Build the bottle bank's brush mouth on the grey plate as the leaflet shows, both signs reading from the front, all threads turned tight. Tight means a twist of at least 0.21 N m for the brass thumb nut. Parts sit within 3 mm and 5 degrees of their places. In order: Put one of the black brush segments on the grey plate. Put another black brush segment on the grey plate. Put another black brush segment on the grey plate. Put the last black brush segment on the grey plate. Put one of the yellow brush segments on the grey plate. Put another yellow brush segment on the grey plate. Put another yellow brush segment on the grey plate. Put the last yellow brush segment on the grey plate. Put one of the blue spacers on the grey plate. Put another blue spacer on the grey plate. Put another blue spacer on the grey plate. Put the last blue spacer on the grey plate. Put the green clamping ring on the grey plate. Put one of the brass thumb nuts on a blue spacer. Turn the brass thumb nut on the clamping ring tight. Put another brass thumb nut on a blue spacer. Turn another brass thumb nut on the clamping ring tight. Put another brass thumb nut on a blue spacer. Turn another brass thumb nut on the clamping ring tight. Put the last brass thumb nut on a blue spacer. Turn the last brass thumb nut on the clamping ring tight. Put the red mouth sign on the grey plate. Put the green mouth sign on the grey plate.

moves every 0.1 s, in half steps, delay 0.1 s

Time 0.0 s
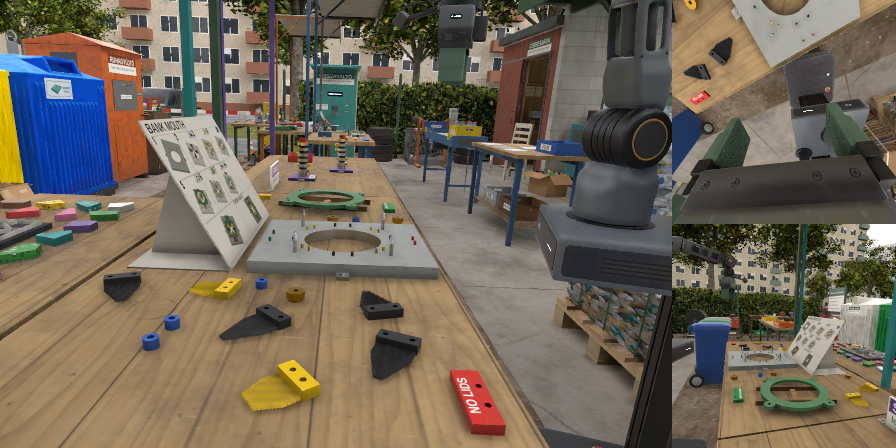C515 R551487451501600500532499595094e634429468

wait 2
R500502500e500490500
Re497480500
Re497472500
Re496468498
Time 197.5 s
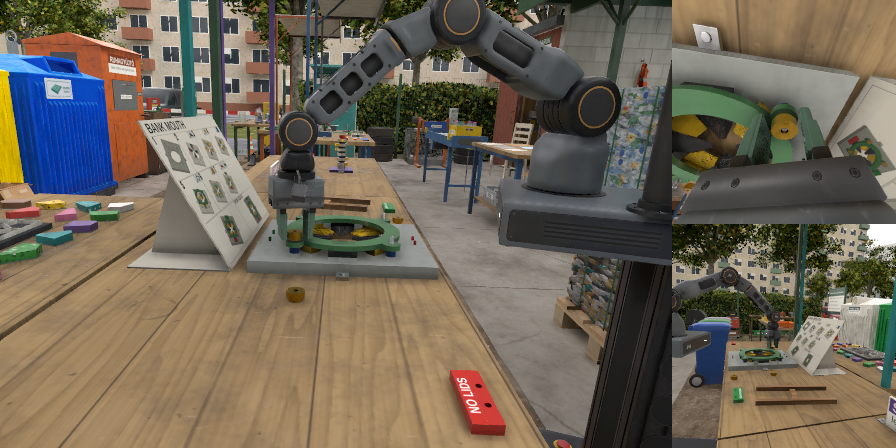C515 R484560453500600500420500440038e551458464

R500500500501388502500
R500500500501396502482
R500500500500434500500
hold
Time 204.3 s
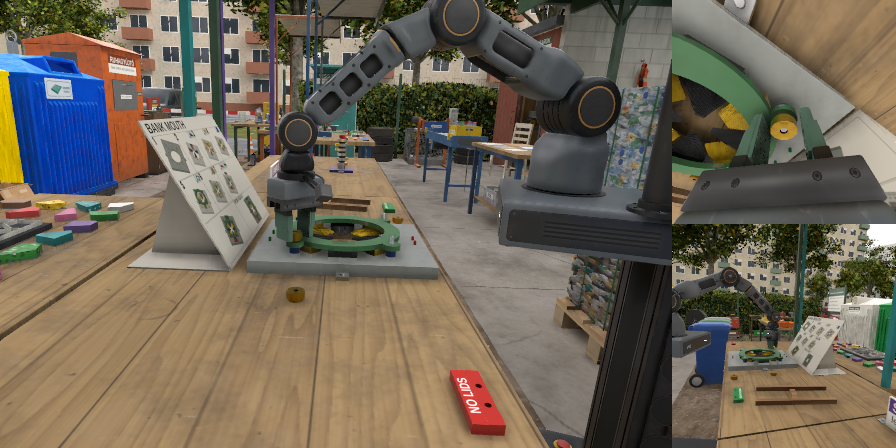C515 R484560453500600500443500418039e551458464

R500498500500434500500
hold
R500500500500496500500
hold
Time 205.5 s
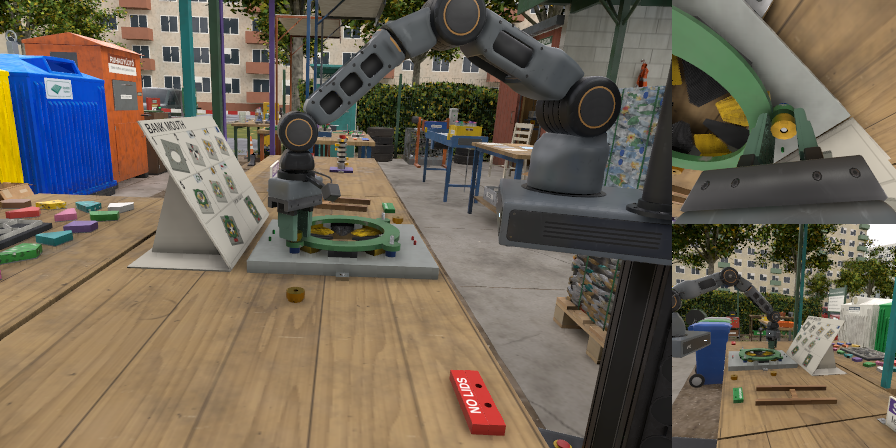C515 R484560453500600501423500437027e551458464

R500500500498614501500
R500500500498614501500
R500500500498612501500
R500500500497612500500
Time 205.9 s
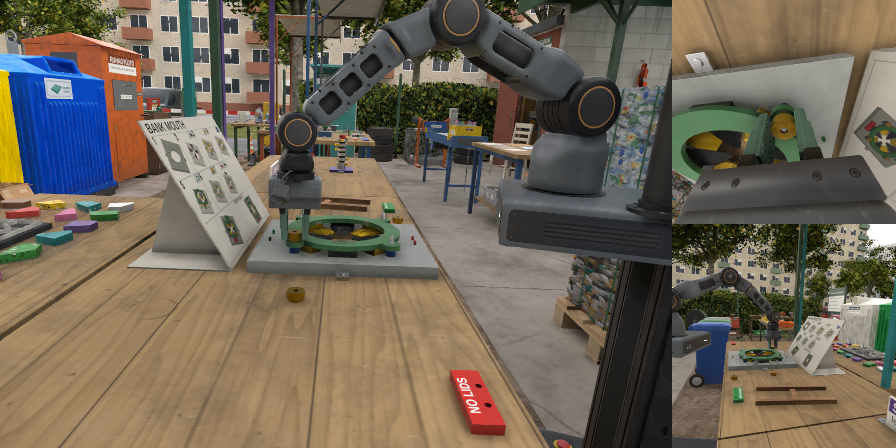C515 R484560453500600501401500517027e551459464

R500500500497614500500
R500500500498614501500
R500500500498612501500
R500500500498614501500
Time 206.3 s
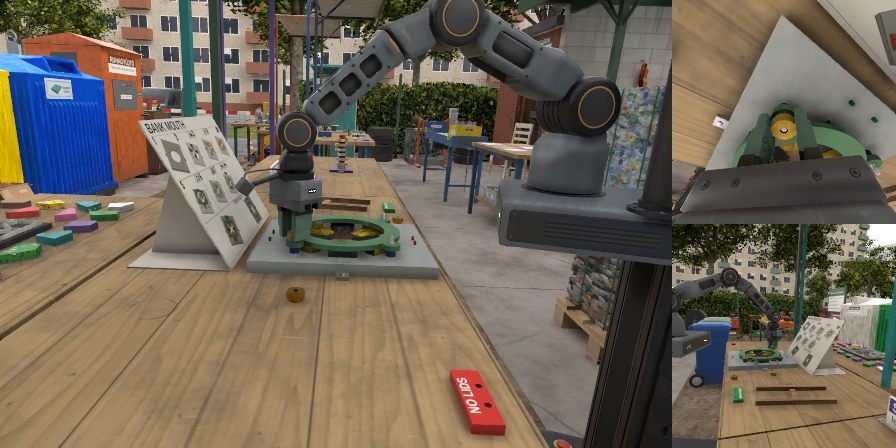C515 R484560453500600500449500586027e551459464

R500500500497614500500
R502500499497612500500
R502502499497612500500
R502502499497614500500
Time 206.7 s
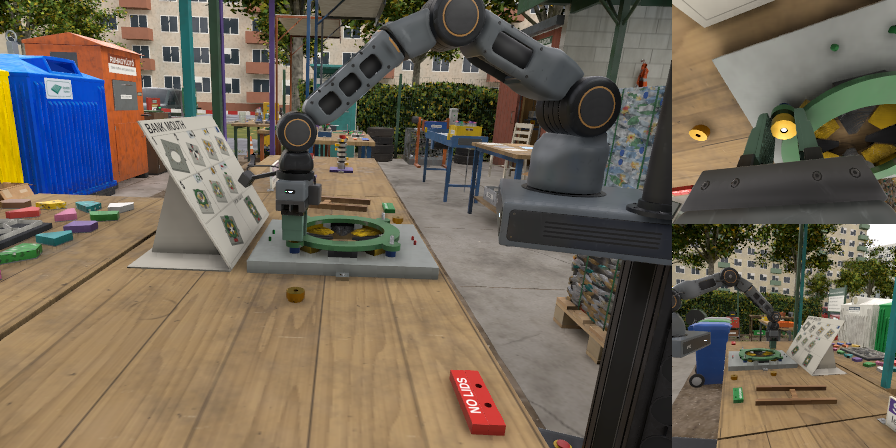C515 R484560453500600500532500595027e551459464

R502502499497614500500
R502500499497612500500
R500502500498612501500
R500502500498614501500
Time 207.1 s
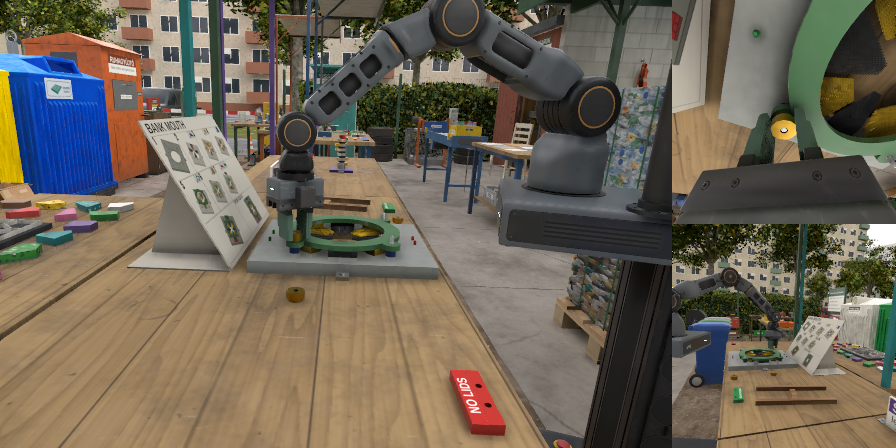C515 R484560454500600500593499538027e551459464

R500502500498614501500
R500502500498612501500
R499502498498612501500
R499502498498614501500
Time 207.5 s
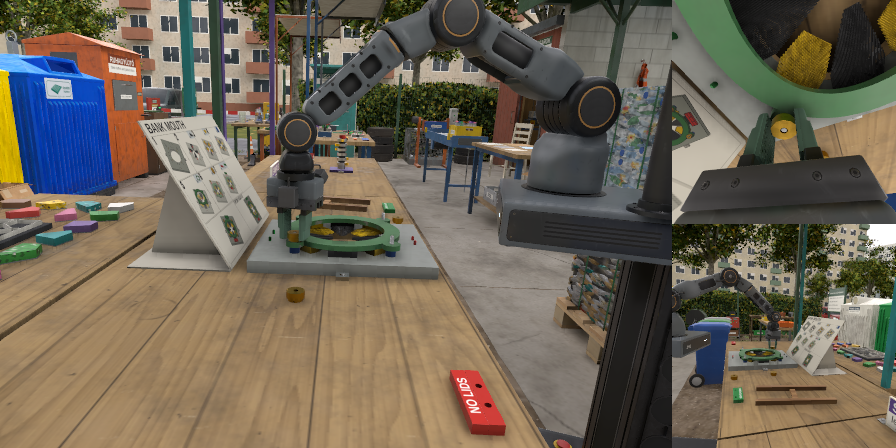C515 R484560454500600500589500454027e551459464

R499502498498606501511
R499502498498564501500
R499500498498522501500
hold
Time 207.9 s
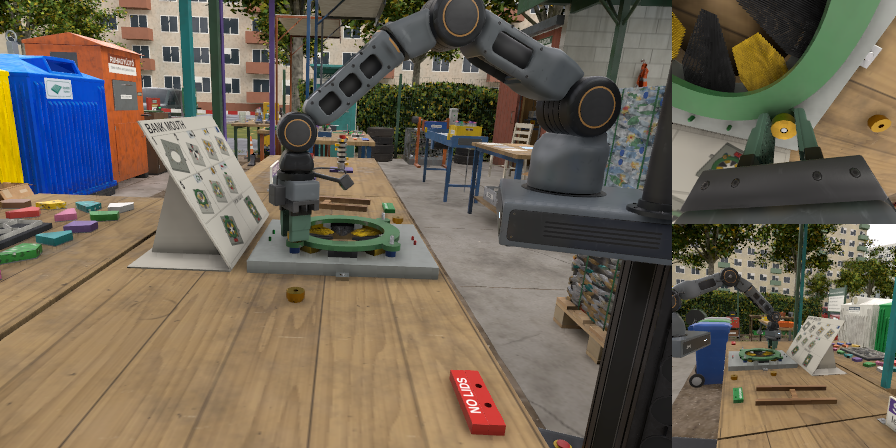C515 R484560454500600500546500411027e551459464

hold
hold
R501500502
hold
hold
